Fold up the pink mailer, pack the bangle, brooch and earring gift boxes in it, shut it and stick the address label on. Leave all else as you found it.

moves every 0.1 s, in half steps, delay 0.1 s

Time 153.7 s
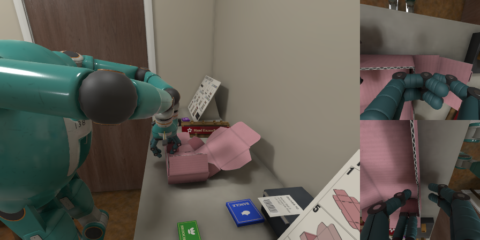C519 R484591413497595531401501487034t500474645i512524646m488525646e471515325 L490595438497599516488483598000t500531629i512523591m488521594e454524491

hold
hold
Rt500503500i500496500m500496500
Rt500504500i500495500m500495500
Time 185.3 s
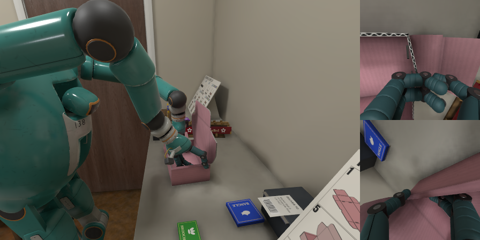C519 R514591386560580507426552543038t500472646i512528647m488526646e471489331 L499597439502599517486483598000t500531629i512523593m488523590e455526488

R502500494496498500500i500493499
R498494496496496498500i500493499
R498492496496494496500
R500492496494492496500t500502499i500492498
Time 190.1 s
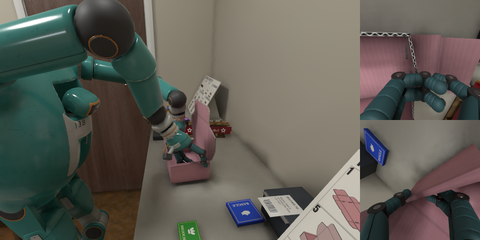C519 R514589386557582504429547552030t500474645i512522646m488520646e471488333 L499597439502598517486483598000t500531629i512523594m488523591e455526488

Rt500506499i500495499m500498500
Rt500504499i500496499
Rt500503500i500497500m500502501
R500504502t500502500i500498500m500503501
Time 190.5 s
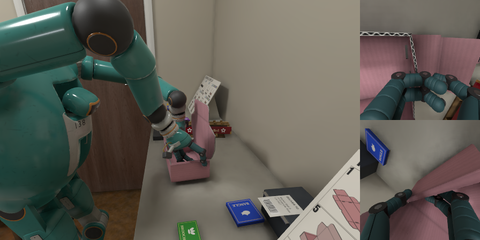C519 R514588386557582504429547552027t500475645i512522646m488517645e471487332 L499597439502598517486483598000t500531629i512523594m488523591e455526488

R500502506500502502500t500501500i500499500m500503501
R500498510502504502500m500503501
R499496512502506504500
R497496514502504504500m500502500
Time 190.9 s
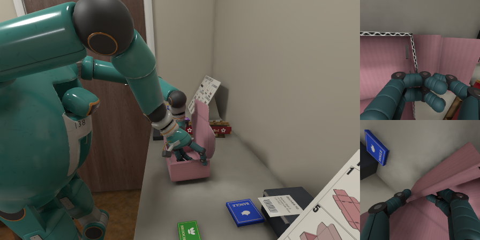C519 R513587387556583503430546554031t500473646i512522647m488520646e471487333 L499597439502598517486483598000t500531629i512523594m488523591e455526488

R499498512502502502500t500503499
Ri500500499
Rt500504499
hold
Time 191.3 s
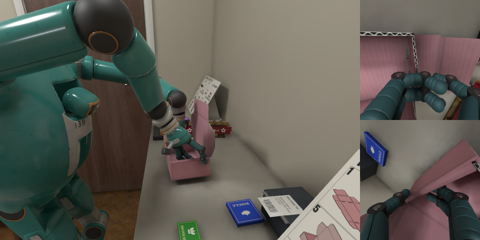C519 R513587388555583502431545556034t500471646i512522646m488522646e471486334 L499597439502598517486483598000t500531629i512523594m488523590e455526488

hold
hold
R502512500498492498500
R502520492496488496500i500500501
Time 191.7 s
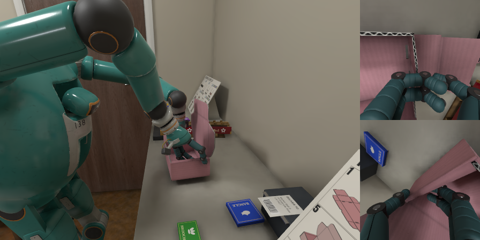C519 R513587388556583503430545556034t500471646i512523646m488522646e471486334 L499597439502598517486483598000t500531629i512523594m488523590e455526488

R503524488494486496500
R503522488492486494500
R500518490494488494500
R500512490496492496500
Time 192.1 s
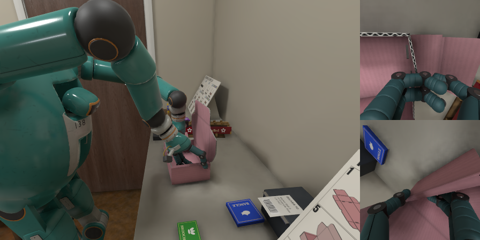C519 R514591386559581505427550547033t500472646i512523647m488522646e471489332 L499597439502599517486483598000t500531629i512523594m488523590e455526488

R502508492
hold
hold
hold
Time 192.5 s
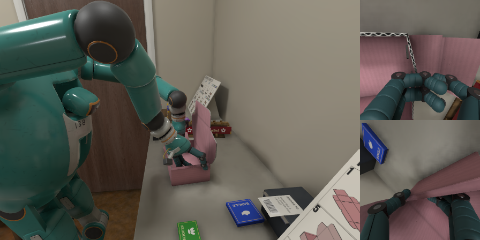C519 R514592385559580506427551546034t500472646i512525647m488522646e471490332 L499597439502598517486483598000t500531629i512523594m488523591e455526488

R498500494497498486500t500501500i500499500
R496496492493496476500t500499500i500499500
R496496492485496481500t500498500i500501500m500502500
R500498494478498491500t500497500i500501500m500503500
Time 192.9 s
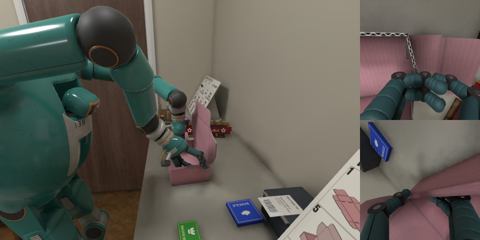C519 R513591385567574505432559543036t500471646i512527647m488522646e472492332 L499597439502598517486483598000t500531629i512523594m488523591e455526488

R502498494478494497500t500496500i500502499m500505500
R502500496478490499500t500494500i500505499m500510500
R502502496478486499500t500496499e499486530
R502502498480484499500i500502499
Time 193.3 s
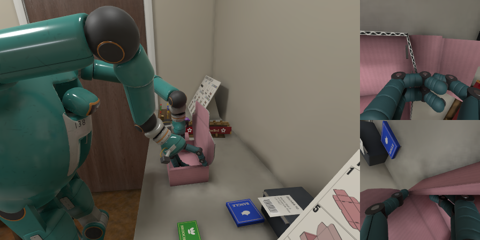C519 R513590385569572498431566529047t500467646i512533647m488528646e472490338 L499597439502598517486483598000t500531629i512523594m488523591e455526487

R502502498482484501500
R502502498482484501500t500499500e500498506
R504502494488490501500
R504502492
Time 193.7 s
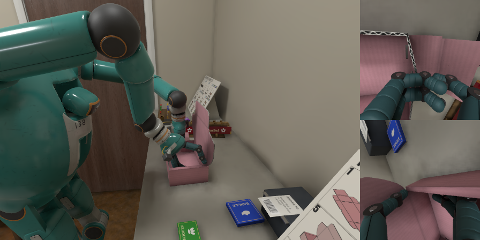C519 R512590387569572498429569513050t500467645i512534646m488533646e472488342 L499597439502599517486483598000t500531629i512522594m488523591e455526487

Ri500499500
hold
R502502492496500500500
R500500490500506500500
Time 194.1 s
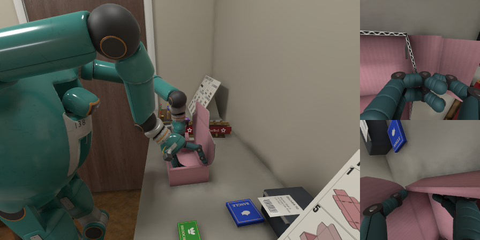C519 R512590386569572499429569513050t500466645i512534647m488533646e472489341 L499597439502599517486483598000t500531629i512522594m488523591e455526488

R499502488502510500500i500499500
R500506490502508500500t500498501i500498500
R502510492
R504514492498500500500
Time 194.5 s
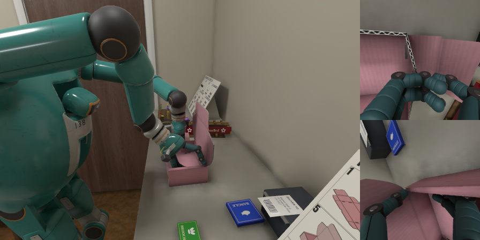C519 R512591386569572497429569518049t500466645i512533646m488533646e472489341 L499597439502599517486483598000t500531629i512522594m488523591e455526487

R504518492496498500500
R504522490494498502500
R504524490i500503501
R506526490i500504501
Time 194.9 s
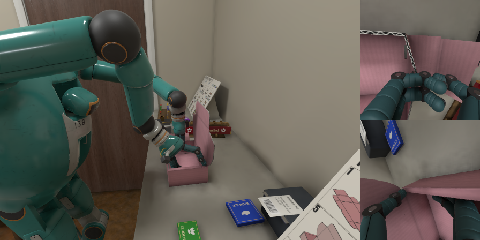C519 R511592386570571497430570516051t500463646i512529646m488533646e472491342 L499597439502599517486483598000t500531629i512522594m488523591e455526487

R507528488498500504500t500503500i500505501
R509528488i500498500m500498500
R509528488t500508499i500495499m500496499
hold
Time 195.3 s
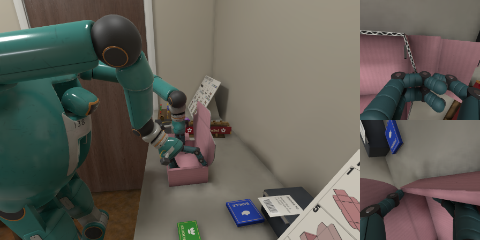C519 R511594386571570497431571514057t500458645i512531646m488532646e472493343 L499597439502599517486483598000t500531629i512522594m488523590e455526487

Rm500497500
hold
hold
R506520490504506508500
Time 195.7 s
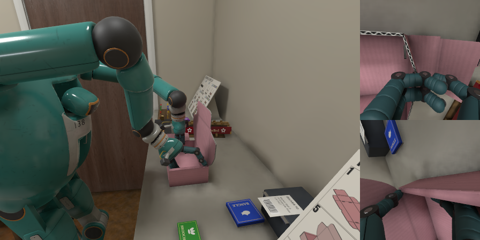C519 R511594386571570496431571514055t500457645i512529646m488529646e472493343 L499597439502599517486483598000t500531629i512522594m488523590e455526487

R506522494508510506500
R504518496510512506500
R502514498510512508500t500512500
R502502498508508508500
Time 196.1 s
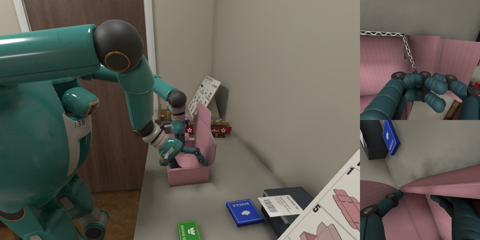C519 R511594387572570496433571521054t500457645i512527646m488529646e473494343 L499597439502599517486483598000t500531629i512522594m488523590e455526488

R500486498506506508500
R494464502508512510500
R490448506510518510500t500504500i500506501m500504500
R492454510511524513500i500507501
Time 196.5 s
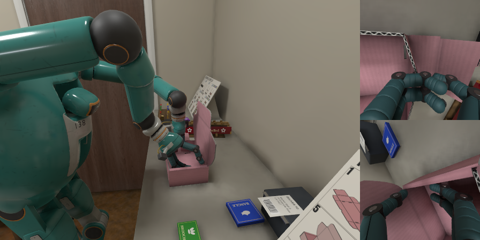C519 R510589388568573494431566530044t500467645i512527646m488529646e472491342 L499597439502599517486483598000t500531629i512523593m488523590e455526488

R494480508509520514500i500508501
R500498504506510508500
hold
R502504500i500501500
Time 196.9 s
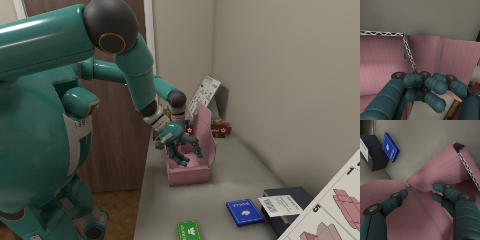C519 R509584389562578491431560541050t500466645i512534646m488532646e471486340 L499597439502598517486483598000t500531629i512522594m488523590e455526488

R502502500 L502502500500500500500
hold
hold
R500502500i500500501
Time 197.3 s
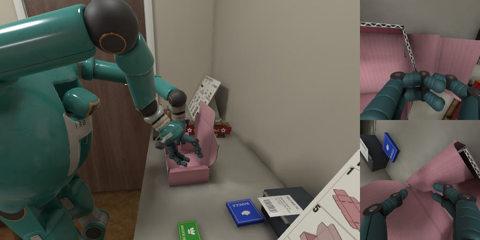C519 R509584389562578491431560541050t500466645i512534646m488532646e471486340 L500596439503599517486484598000t500531629i512521596m488522592e455525488

L498508500
Ri500499500
R498504502502502502500i500499500 L494518502502500504500
R496502502504506504500 L488528501
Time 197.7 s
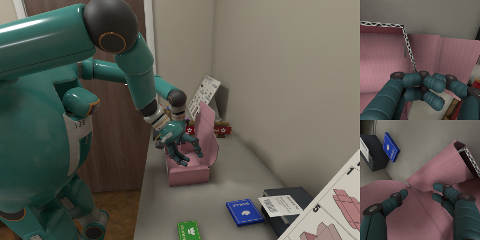C519 R509583389562578491431559541050t500466645i512534647m488532646e471486340 L500596439503598517486483598000t500531629i512521596m488522592e455525488

R494500506508514510500 L488530501502500504500
R494496510509524516500
R493494512511528519500
R493492512513528517500
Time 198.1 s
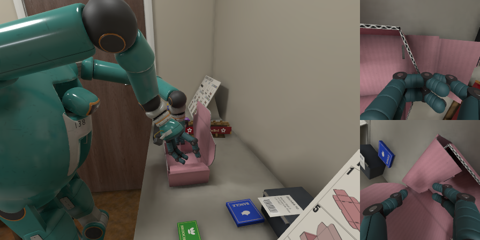C519 R507582391553584488432551553049t500466645i512533647m488532646e471485340 L499597440502598517486483598000t500531629i512524591m488523590e455526488

R494492510513528517500
R494490510513528519500
R493490512513528519500
R493492512513528517500
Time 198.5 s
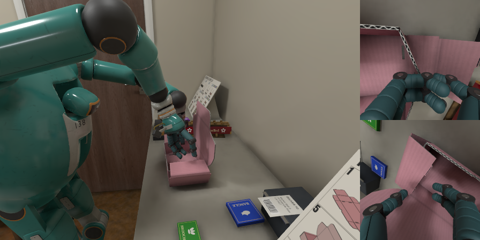C519 R505580393539591487440536571050t500466645i512533647m488532646e471486339 L499598440501599517486483598000t500531629i512524590m488523589e455526488

R494492510513528517500
R494492508513528519500
R494492510513528519500e500502496
R496492510511528517500
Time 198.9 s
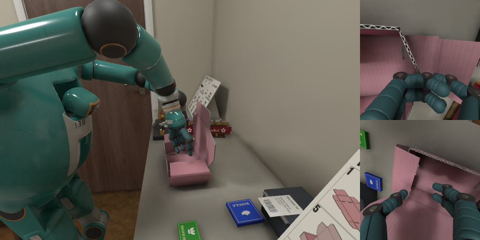C519 R503579395524597489453521586050t500466645i512533647m488532646e471487338 L499598440501599517486483598000t500531629i512524590m488523589e455526488

R496492510511528517500
R494494510513528519500
R494498510513528519500
R494504508513528517500
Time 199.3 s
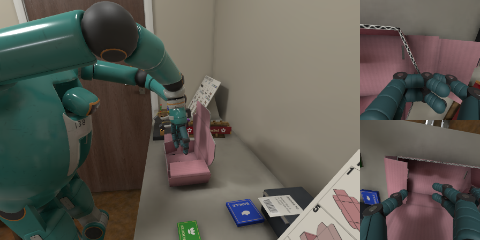C519 R501577397509599494471508595050t500466645i512533647m488532646e472489337 L499598440501599517486483598000t500531629i512524590m488523589e455526488

R496532508509522512500
R498562506506512508500
R500568504504506504500e506540510
R502554502e504526510
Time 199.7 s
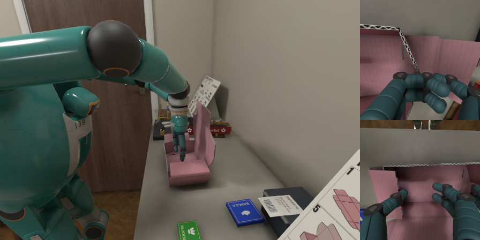C519 R499586399500600500484500599050t500466645i512533647m488532646e473496336 L499598440501599517487483598000t500531629i512524590m488523589e455526488

R500530502e502514506
hold
hold
hold
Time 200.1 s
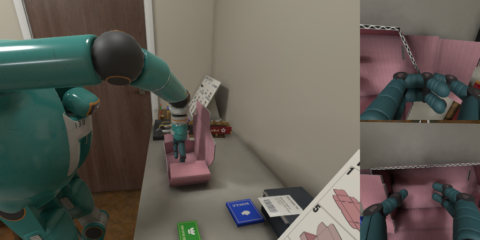C519 R499591399500600500485500599050t500466645i512533647m488532646e473500337 L499598440501599517487483598000t500531629i512524590m488523589e455526488

hold
R504490498492500500500 L492522492
R506478496486500497500 L492522490
R508468492480500497500 L495522488
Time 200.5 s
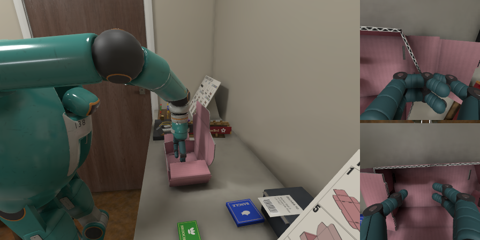C519 R500589399500600497485503599050t500466645i512533647m488532646e473499338 L499598439501599517487483598000t500531629i512524590m488523589e455526488

R511466484474500497500 L498518490
R518478467472500497500 L500514492
R523496447472500497500 L500512492
R523514437478500497500 L500512490
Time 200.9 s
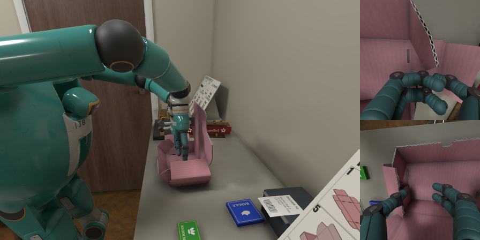C519 R503584393503598478485522596050t500466645i512533647m488532646e473494344 L498599437502598518486483598000t500531629i512521597m488524588e455527486

R521526437486500497500e501506486 L500512490
R512520451e501502482 L500512494
R506504468498500500500
R503494476
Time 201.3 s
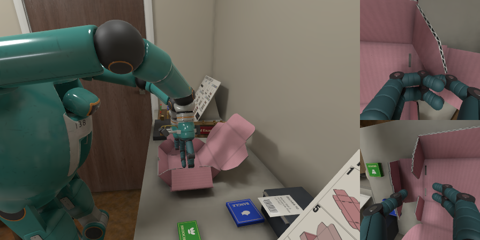C519 R506587381505595470486530594050t500466645i512533647m488532646e473495341 L499600435501598518487482597000t500531629i512521597m488522593e456528485

R501490478
R501486480
R503484482
R503490480
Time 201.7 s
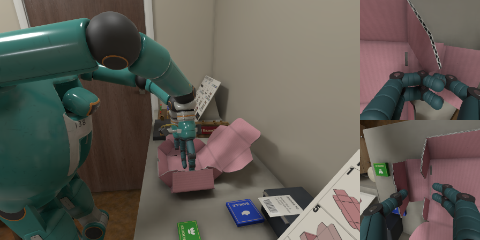C519 R507584377505595470486531594050t500466645i512533647m488532646e472492337 L498600435501598518487482597000t500531629i512521597m488521593e456528484

R503496474t500499501
R504502468
R506506464
R506512462
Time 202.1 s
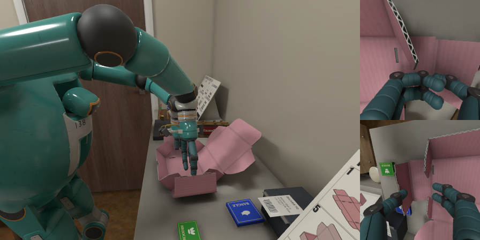C519 R508582371505595470486531594050t500466646i512533647m488532646e472491332 L498600435501598518487482597000t500531629i512521597m488521593e456528484

R506516458e497502476
R506520456e497502476
R506520456
R506522454
